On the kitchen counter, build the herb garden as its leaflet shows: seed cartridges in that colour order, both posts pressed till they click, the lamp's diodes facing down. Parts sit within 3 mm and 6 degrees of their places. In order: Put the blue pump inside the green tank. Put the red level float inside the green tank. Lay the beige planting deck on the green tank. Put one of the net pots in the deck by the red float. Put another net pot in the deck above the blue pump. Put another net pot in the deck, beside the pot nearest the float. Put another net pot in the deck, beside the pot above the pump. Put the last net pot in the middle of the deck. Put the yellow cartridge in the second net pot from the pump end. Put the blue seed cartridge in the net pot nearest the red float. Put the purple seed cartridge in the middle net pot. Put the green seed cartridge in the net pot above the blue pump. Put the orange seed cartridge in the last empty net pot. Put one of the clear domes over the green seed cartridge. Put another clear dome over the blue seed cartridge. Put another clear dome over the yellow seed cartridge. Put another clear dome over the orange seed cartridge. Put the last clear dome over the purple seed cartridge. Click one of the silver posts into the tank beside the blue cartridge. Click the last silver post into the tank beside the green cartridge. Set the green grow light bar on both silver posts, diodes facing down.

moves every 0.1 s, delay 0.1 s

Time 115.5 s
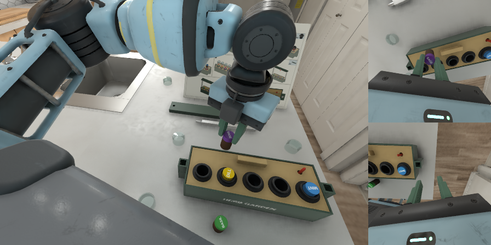C547 R588572275500600500600500507038e630525210 L525573305499600500576501435024e452523327 E526547

L525499462
L517504473e523497491
L510505486499501499500e512499495
L504503495
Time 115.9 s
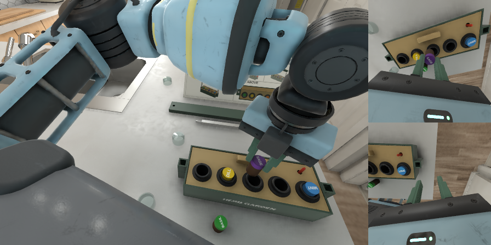C547 R587571275500600500600500507038e629525210 L535573289499600500576501435024e467520322 E526547

hold
hold
hold
hold
L500505499
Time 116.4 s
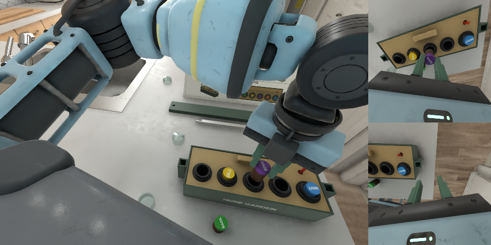C547 R587571275500600500600500507038e630525209 L537573287500600500576500434024e468520321 E526547

L501509499
L501510499501500500500
L501510500
L500513500
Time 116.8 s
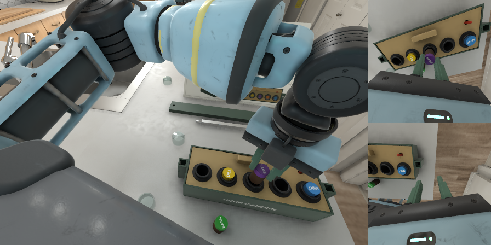C547 R587571275500600500600500507038e630525209 L537576287500600500576500435024e468522321 E526547

L500516500
L500517500
L500516500
L500512501
